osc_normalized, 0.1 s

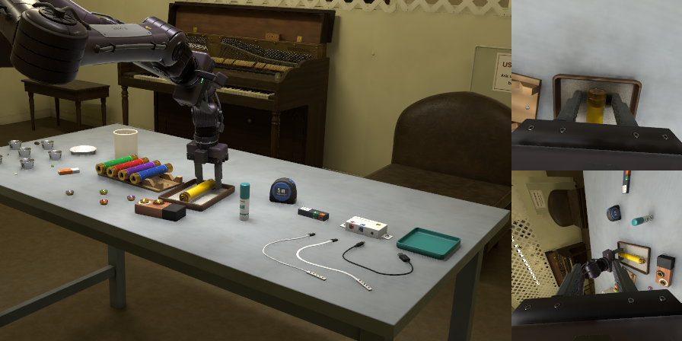R 518 -77 331, 54 66 -52, -40 -34 -85, 50. L 584 227 25, 8 9 -99, 74 -68 0, 50. Camera 204 -1439 578, 28 91 -29, 96 -29 3

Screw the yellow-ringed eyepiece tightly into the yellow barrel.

[0.000, 0.000, 0.000, 0.000, 0.000, 0.000, 0.08, -0.003, -0.003, 0.071, 0.000, 0.000, 0.000, 0.09]
